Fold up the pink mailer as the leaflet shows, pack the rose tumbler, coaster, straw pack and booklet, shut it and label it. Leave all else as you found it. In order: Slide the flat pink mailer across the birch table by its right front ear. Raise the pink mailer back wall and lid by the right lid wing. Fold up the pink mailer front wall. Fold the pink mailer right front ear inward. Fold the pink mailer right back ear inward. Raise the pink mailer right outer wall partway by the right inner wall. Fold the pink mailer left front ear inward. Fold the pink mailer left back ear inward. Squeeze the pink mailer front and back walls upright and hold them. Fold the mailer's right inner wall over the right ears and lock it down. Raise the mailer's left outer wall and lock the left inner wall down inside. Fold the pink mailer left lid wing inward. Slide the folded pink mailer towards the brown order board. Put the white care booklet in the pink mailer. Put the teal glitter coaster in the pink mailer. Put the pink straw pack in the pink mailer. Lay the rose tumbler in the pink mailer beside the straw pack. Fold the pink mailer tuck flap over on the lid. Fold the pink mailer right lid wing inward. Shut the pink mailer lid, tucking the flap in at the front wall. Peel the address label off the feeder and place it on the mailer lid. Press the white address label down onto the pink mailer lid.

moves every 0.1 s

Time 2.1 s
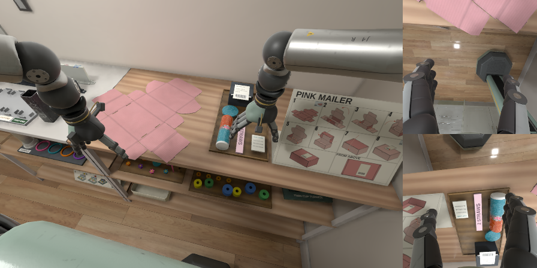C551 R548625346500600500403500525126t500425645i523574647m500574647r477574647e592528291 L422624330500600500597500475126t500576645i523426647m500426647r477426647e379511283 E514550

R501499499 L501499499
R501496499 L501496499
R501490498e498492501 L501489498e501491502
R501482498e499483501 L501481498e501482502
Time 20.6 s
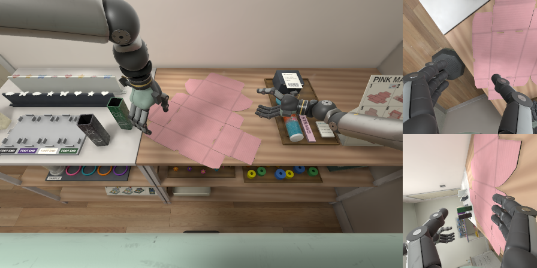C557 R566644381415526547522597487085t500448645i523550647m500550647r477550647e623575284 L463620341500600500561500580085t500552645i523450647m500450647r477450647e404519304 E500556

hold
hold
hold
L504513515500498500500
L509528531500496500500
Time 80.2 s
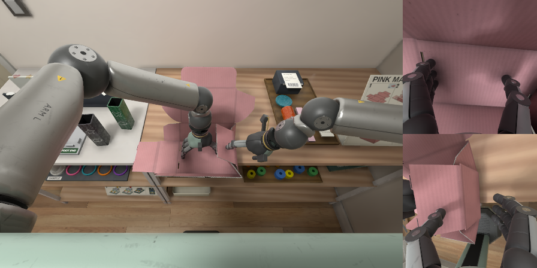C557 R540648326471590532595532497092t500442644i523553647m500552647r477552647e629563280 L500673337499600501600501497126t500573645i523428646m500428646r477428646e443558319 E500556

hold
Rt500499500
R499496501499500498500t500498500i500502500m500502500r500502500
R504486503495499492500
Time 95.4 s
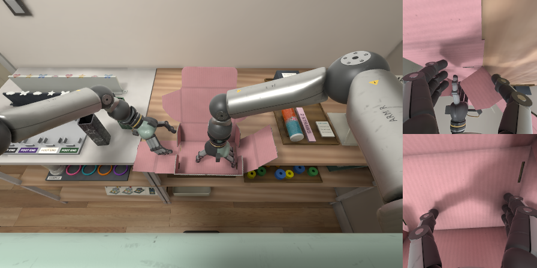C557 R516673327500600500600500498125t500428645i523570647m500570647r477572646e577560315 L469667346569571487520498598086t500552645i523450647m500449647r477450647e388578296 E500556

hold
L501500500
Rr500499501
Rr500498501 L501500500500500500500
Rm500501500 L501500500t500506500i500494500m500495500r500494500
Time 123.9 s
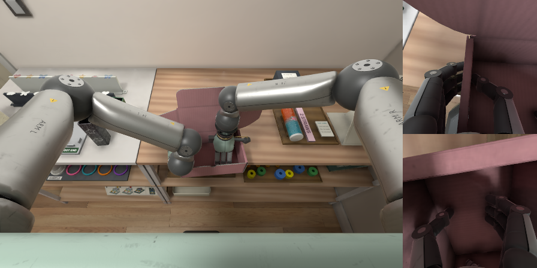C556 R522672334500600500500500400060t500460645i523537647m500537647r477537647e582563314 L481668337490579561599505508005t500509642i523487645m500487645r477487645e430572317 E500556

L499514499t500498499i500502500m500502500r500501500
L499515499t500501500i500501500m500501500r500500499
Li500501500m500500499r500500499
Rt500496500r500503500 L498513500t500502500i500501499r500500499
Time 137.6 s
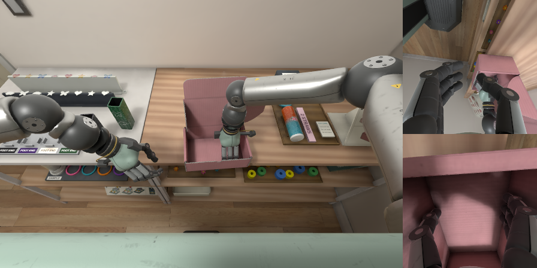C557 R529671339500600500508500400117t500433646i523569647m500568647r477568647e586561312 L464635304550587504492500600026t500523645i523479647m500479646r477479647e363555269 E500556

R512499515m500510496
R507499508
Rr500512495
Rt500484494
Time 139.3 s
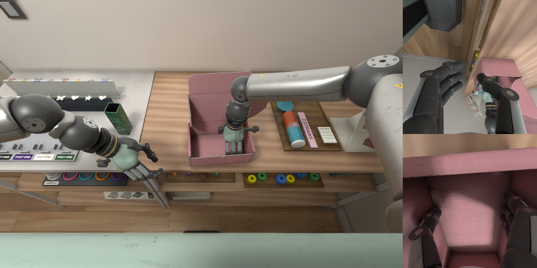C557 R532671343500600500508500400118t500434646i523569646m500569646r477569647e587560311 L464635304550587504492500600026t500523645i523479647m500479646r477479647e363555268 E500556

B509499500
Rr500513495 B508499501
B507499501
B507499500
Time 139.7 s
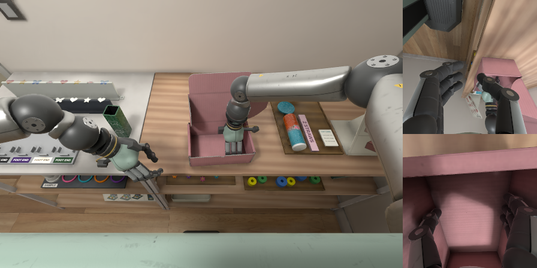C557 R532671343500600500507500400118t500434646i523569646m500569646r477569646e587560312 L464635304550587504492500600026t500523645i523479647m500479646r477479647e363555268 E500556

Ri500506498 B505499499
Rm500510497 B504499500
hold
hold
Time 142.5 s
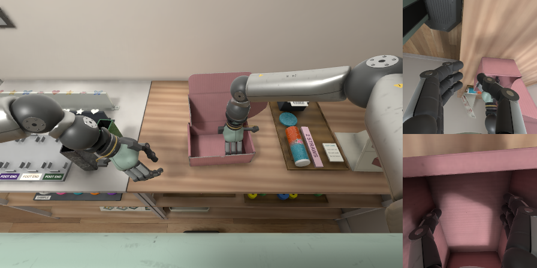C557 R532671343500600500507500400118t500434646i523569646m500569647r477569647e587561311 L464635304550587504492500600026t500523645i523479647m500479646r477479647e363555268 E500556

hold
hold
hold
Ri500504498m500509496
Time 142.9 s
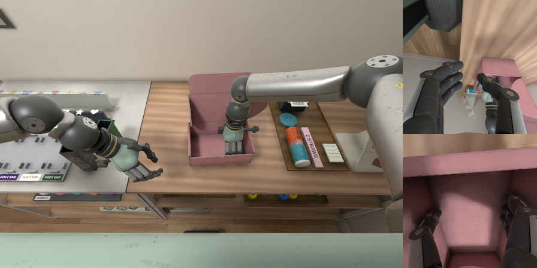C557 R532671343500600500507500400118t500434646i523569647m500569647r477569647e587561312 L464635304550587504492500600026t500523645i523479647m500479646r477479647e363555269 E500556

Rt500483493
hold
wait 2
Rr500515494
hold
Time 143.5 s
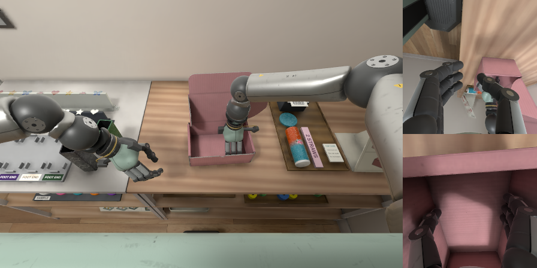C557 R532671343500600500507500400118t500434646i523569646m500569646r477569647e587561312 L464635304550587504492500600026t500523645i523479647m500479646r477479647e363555269 E500556

Rm500510497 E498500
E484494
E458483
Ri500504499 E433473
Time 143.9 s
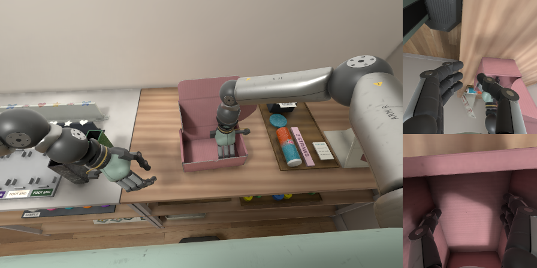C554 R520672345500600500517500401118t500434646i523569646m500569647r477569647e578561320 L456636300549587509482500598026t500523645i523479647m500479646r477479647e359556254 E494554

Rr500515493 E425470
E441477
hold
hold
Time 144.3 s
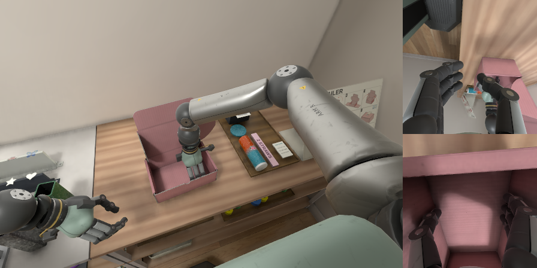C549 R491674346500600500540500408118t500434646i523569647m500569647r477569646e553564334 L440638286546587520459500591026t500523645i523479647m500479646r477479647e357559219 E481548

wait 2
Rr500516494
Rm500510496
Rt500485494i500503499m500509496r500513495
Rt500498498i500497500m500499499r500499499
Rt500504499i500493500m500494500r500493500
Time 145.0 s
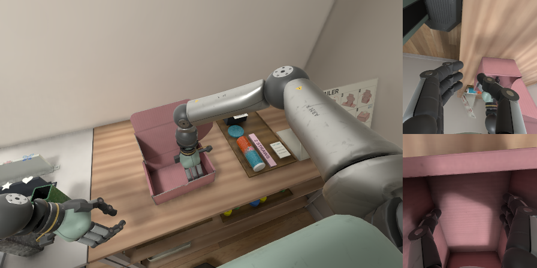C549 R490674346500600500541500409116t500434645i523567647m500567647r477567647e553564335 L439639285546587521458500591026t500523645i523479647m500479646r477479647e357559217 E480548

Rt500508500i500490500m500491500r500489500
Rt500510500i500489500m500489500r500488500
Ri500489500m500489500r500488500
Rt500506500i500489500m500489500r500489500
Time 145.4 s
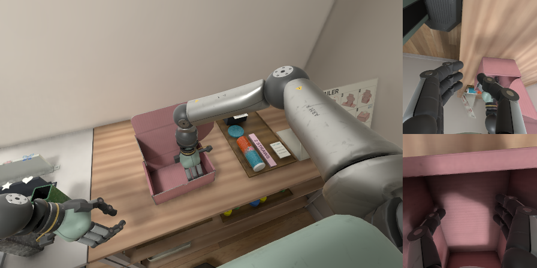C549 R490674346500600500541500409094t500443645i523554647m500555647r477553647e553564335 L439639285546587521458500591026t500523645i523479647m500479646r477479647e357559217 E480548

Rt500505500i500489500m500489500r500489500
Rt500506500i500495500m500490500r500495500
Rt500507500i500495500m500495500r500495500
Rt500509500i500496500m500496500
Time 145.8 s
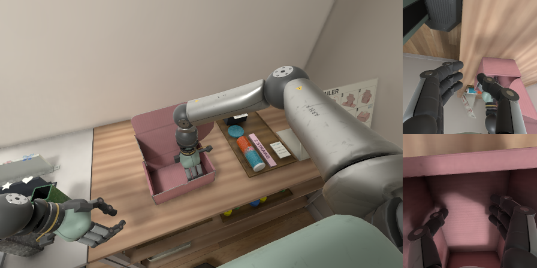C549 R490674346500600500541500409078t500449645i523546647m500545647r477545647e553564335 L439639285546587521458500591026t500523645i523479647m500479646r477479647e357559217 E480548

Rt500505500i500495500m500496500r500495500
Rt500518498i500488499m500488499r500488499
Rt500499500i500499500m500499500r500500501
Rt500500499m500503500r500503500
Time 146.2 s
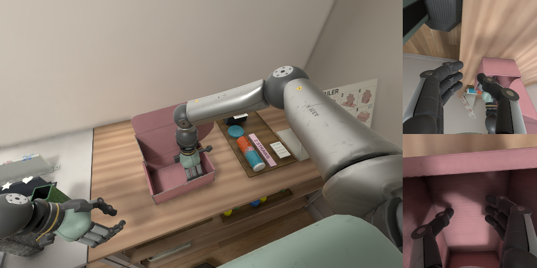C549 R490674346500600500541500409063t500457645i523539646m500539646r477539647e553564335 L439639285546587521458500591026t500523645i523479647m500479646r477479647e357559217 E480548

Rt500499500i500503500m500503500r500503500
Rt500499500i500503500m500503500r500503500
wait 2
R501483499
R501458499
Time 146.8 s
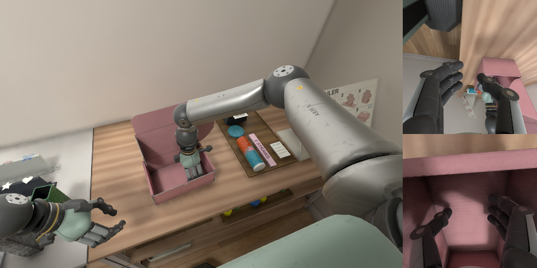C549 R490672345500600500541500409069t500456645i523543647m500543646r477543647e553562335 L439639285546587521458500591026t500523645i523479647m500479646r477479647e357559217 E480548

R502443499
R504440499e509459500
R519452502500504500500e519461498
R540472505499511500500e537478496
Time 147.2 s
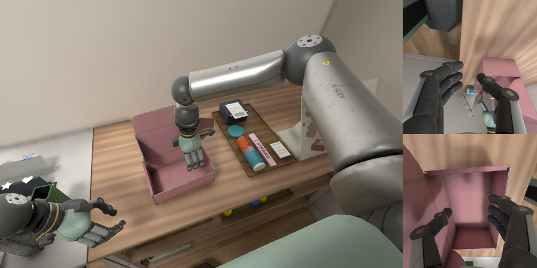C549 R493648346500600501539501408069t500456645i523543647m500543646r477543647e560546335 L439639285546586521458500591026t500523645i523479647m500479646r477479647e357559217 E480548

R555487508499515500500e549491493
R560494509499516500500
R560496510499516500500
R560498511500516500500
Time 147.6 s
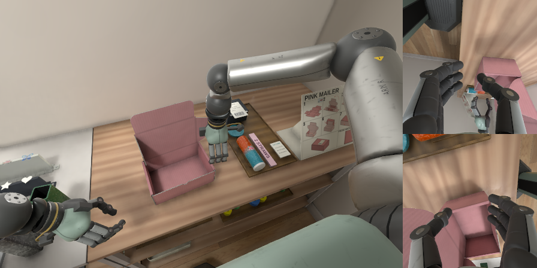C549 R517643350500600499516499401069t500456645i523543647m500543646r477543647e583543330 L439638285546587521458500591026t500523645i523479647m500479646r477479647e356558217 E480548

R558500511500521500500
R555501512501528502500e546504478
R554504514502535504500e544506475
R553506516503539505500
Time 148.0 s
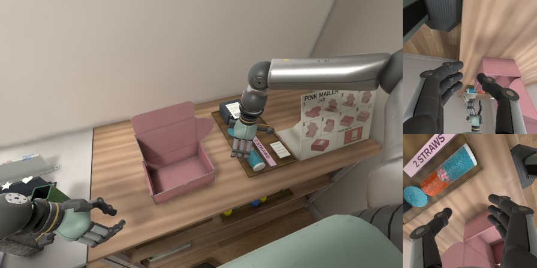C549 R543645356496600502474501403069t500456645i523543647m500543646r477543647e604546319 L439638285546587521458500591026t500523645i523479647m500479646r477479647e357559217 E480548

R553508516503542506500
R552508517503543506500
R551508517503542505500
R551508518503542505500
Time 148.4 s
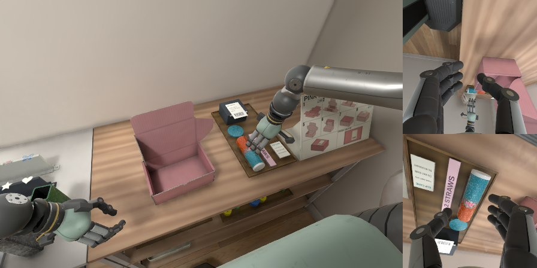C549 R566649363491599510421499439069t500456645i523543647m500543646r477543647e620552306 L439638285545587521458500591026t500523645i523479647m500479646r477479647e356559217 E480548

R549512518497532501500
R550519518488518495500
R535516514487507494500
R514507507
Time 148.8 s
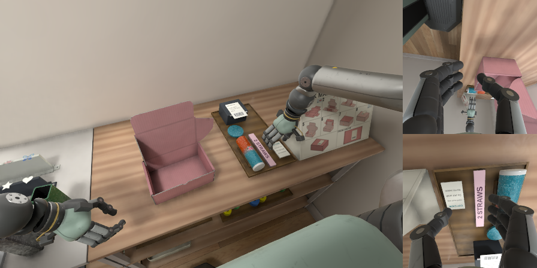C549 R586656371497600500405497468069t500456645i523543647m500543646r477543647e617554309 L439638286545587521458500591026t500523645i523479647m500479646r477479647e356559218 E480548

R502500500
hold
hold
hold
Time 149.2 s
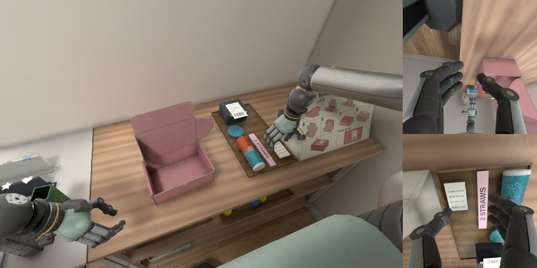C549 R587656371498600500405498468069t500456645i523543647m500543646r477543647e617554309 L439638285545587521458500591026t500523645i523479647m500479646r477479647e356559218 E480548

hold
R497500500
hold
hold
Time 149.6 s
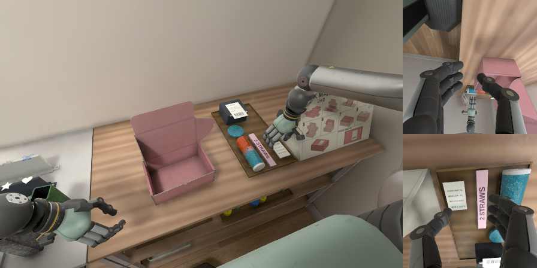C549 R586656371498600500405498468069t500456645i523543647m500543646r477543647e616554309 L439638285545587521458500591026t500523645i523479647m500479646r477479647e356559217 E480548

hold
hold
R502501499500518499500t500498500i500502500m500502500r500502500
R504503500501537499500t500494500i500505500m500506500r500505500
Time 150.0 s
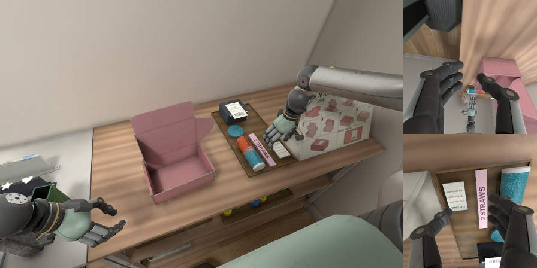C549 R586656371498600500402498478070t500455645i523543647m500543647r477543647e616555310 L439638285545587521458500591026t500523645i523479647m500479646r477479647e356559217 E480548

R505503500502543499500t500491500i500509500m500509500r500509500e502503499
R505503499502544500500t500489500i500511500m500511500r500511500e502500499
R505503499502544500500t500491500e501502500
R504503499501543499500
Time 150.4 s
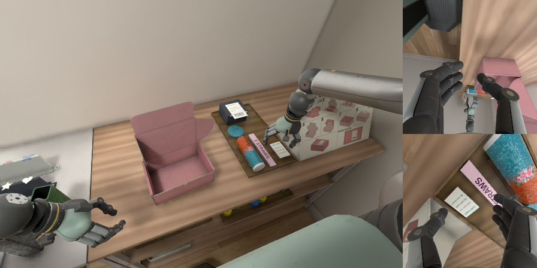C549 R589658371500600503410499543091t500445645i523554647m500554647r477554647e618556308 L439639285545587521458500591026t500523645i523479647m500479646r477479647e356559217 E480548

R503504499501543499500
R504505500502542500500
R507510500502539500500
R509515501501532499500
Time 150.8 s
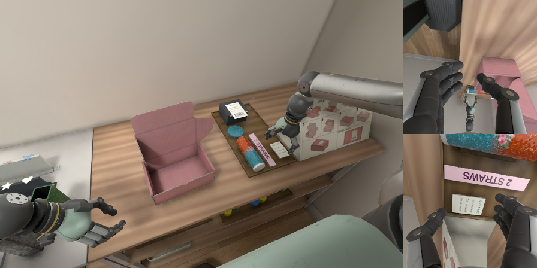C549 R591662371504600504452498588095t500443645i523555647m500555647r477555647e618559308 L439639285545587521458500591026t500523645i523479647m500479646r477479647e356559217 E480548

R508523502501518500500
R506528502500506500500
R504522500
R501513499t500503500i500499500m500498500r500499500
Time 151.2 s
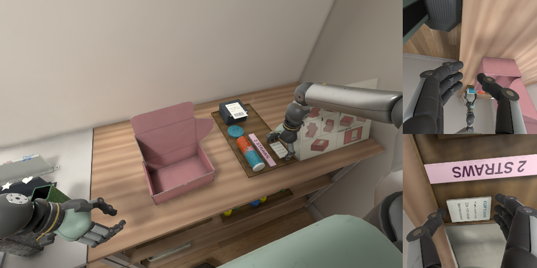C549 R594672372505600503468499595095t500443645i523555647m500555647r477555647e614563311 L439639285545587521458500591026t500523645i523479647m500479646r477479647e356559217 E480548

R501505498501499500500t500506500i500495500m500495500r500496500
R500500499
Ri500495500m500495500r500496500
Ri500495500m500495500r500496500
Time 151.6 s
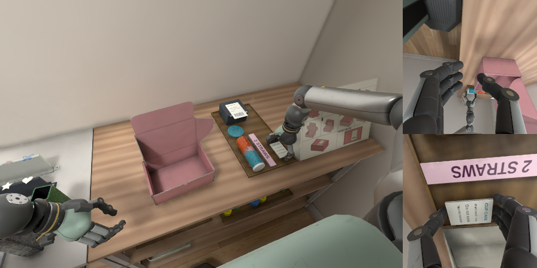C549 R594674373504600504467498594085t500448645i523551647m500551647r477552647e615564311 L439639285545587521458500591026t500523645i523479647m500479646r477479647e356559217 E480548

Ri500495500m500495500r500496500
Rt500502500i500495500m500495500r500496500
Rt500498500i500499500m500500501r500496500
Ri500501500m500501500r500496500
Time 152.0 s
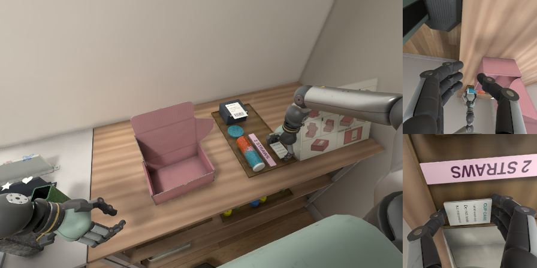C549 R594674372504600504467498594083t500447645i523547647m500547647r477548647e615564310 L439639285545587521458500591026t500523645i523479647m500479646r477479647e356559217 E480548

Rr500496500
Rt500505500i500499500m500499500r500500499
Rt500509500i500496500m500497500r500499500
hold
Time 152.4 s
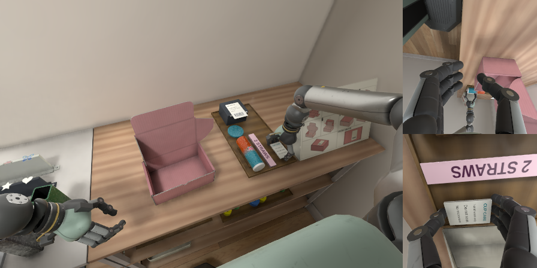C549 R594674373504600504467498594082t500448645i523548647m500548647r477547646e615564311 L439639285545587521458500591026t500523645i523479647m500479646r477479647e356559217 E480548

Ri500496500m500497500r500496500
Rm500496500r500495500
Rt500506500i500496500
Rt500506500i500496500r500495500
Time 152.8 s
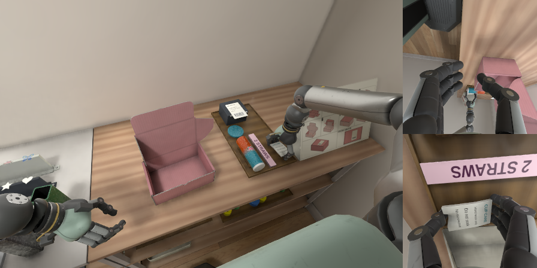C549 R594674373504600504467498594078t500450645i523546647m500546647r477546647e615564311 L439639285545587521458500591026t500523645i523479647m500479646r477479647e356559217 E480548

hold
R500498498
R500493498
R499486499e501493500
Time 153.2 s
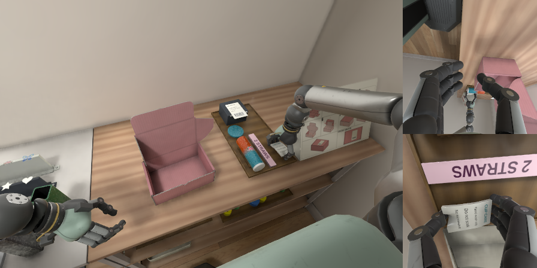C549 R594673372505600504467498594077t500451645i523545647m500546647r477545647e615563310 L439639285545587521458500591026t500523645i523479647m500479646r477479647e356559217 E480548

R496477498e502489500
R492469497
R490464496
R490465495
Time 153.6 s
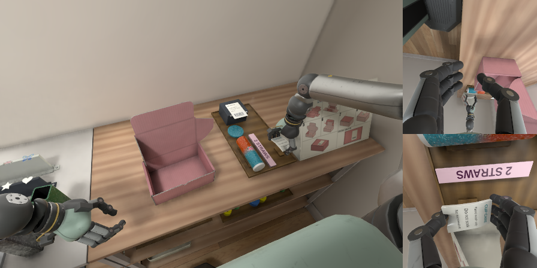C549 R592663372504600504467498594077t500451645i523545647m500546647r477545647e617558308 L439639285545587521458500591026t500523645i523479647m500479646r477479647e356559217 E480548

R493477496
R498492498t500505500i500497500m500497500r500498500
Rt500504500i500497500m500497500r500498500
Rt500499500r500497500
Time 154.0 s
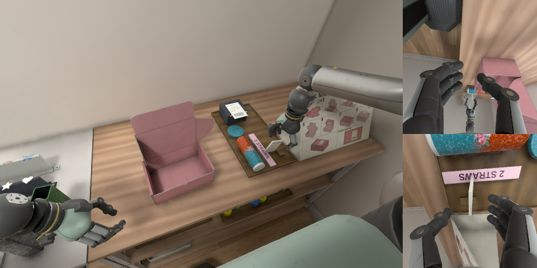C549 R590655371505600504467498594068t500456645i523542647m500543647r477542647e618557308 L439639286545587521458500591026t500523645i523479647m500479646r477479647e356559217 E480548

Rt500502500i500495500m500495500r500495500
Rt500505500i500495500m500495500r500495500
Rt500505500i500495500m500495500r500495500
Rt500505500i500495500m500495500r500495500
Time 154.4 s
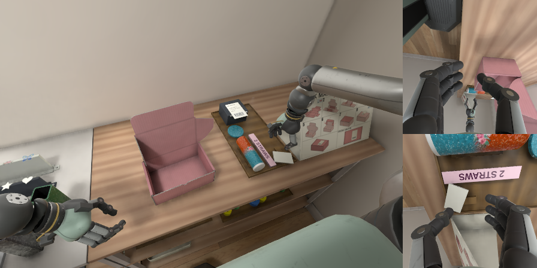C549 R590655371505600504467498594061t500459645i523537647m500538647r477537647e618557308 L439639285545587521458500591026t500523645i523479647m500479646r477479647e356559217 E480548

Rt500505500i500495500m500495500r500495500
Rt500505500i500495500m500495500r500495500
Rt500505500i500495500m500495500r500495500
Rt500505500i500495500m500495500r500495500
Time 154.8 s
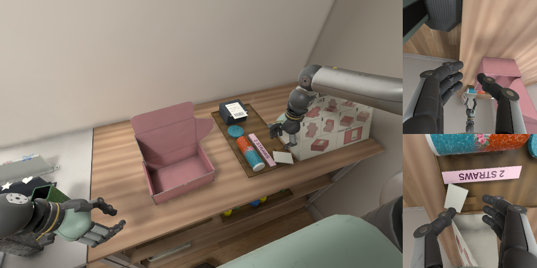C549 R590655371505600504467498594050t500464645i523531647m500532647r477531647e618557308 L439639285545587521458500591026t500523645i523479647m500479646r477479647e356559217 E480548

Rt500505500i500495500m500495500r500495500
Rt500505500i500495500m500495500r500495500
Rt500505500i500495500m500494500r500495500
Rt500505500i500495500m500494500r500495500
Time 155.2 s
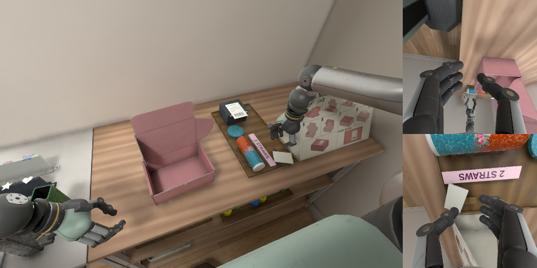C549 R590655371505600504467498594039t500470645i523525647m500526647r477525647e618557308 L439639285545587521458500591026t500523645i523479647m500479646r477479647e356559217 E480548

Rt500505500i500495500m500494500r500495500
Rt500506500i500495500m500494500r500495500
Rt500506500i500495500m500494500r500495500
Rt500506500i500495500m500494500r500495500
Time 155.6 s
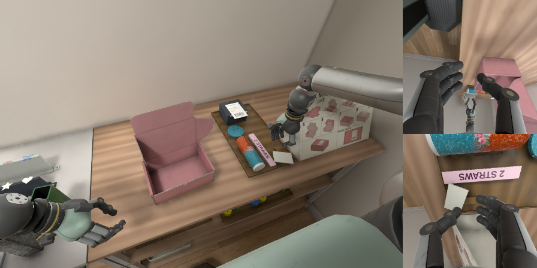C549 R590655371505600504467498594026t500476645i523519647m500519647r477519647e618557308 L439639285545587521458500591026t500523645i523479647m500479646r477479647e356559217 E480548

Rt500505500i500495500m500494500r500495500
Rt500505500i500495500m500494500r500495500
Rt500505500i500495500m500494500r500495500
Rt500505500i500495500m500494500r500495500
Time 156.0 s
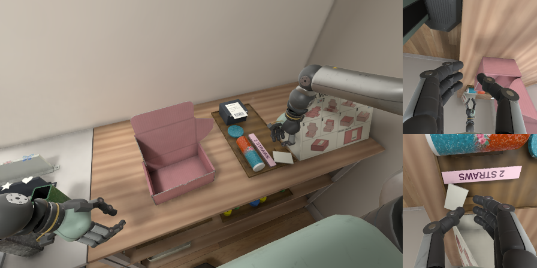C549 R590655371505600504467498594013t500481645i523514647m500512647r477514647e618557308 L439639285545587521458500591026t500523645i523479647m500479646r477479647e356559217 E480548

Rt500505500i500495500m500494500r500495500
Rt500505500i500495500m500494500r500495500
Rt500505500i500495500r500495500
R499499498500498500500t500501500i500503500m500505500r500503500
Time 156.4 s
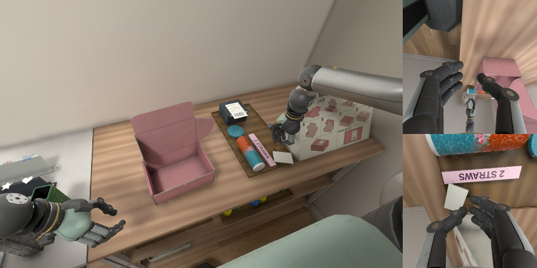C549 R590655371505600504467498594001t500487645i523508647m500506647r477508647e618557308 L439639285545587521458500591026t500523645i523479647m500479646r477479647e356559217 E480548

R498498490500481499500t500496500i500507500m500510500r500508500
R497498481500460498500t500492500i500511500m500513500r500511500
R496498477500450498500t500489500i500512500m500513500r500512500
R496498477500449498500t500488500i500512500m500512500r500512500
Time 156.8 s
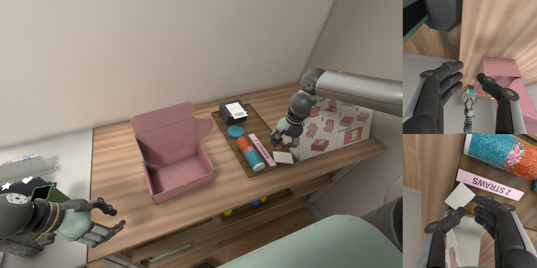C549 R588655365504600506426499567019t500481645i523518647m500518647r477518647e622557303 L439639285545587521458500591026t500523645i523479647m500479646r477479647e356559217 E480548

R498499480501449498500t500488500i500512500m500512500r500512500
R501501483501449498500t500488500i500512500m500512500r500512500
R505502486501449498500t500488500i500512500m500512500r500512500
R508502489501449499500t500487500i500512500m500512500r500512500
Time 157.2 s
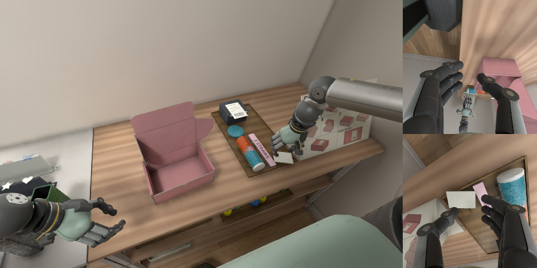C549 R589655358502600509400502496047t500468645i523532647m500532647r477532647e628557296 L439639286545587521458500591026t500523645i523479647m500479646r477479647e356559218 E480548

R509503492502449499500
R510504495502448499500
R513506500502449500500
R516507507502448500500
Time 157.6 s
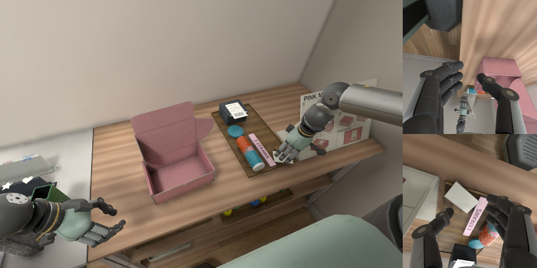C549 R593658356494599510432504427063t500459645i523540647m500540647r477540647e631557290 L439639286545587521458500591026t500523645i523479647m500479646r477479647e356559218 E480548

R518508510503449500500
R517508512503451501500e495498509 Le499500501
R511505508502468500500
R503500503501489500500
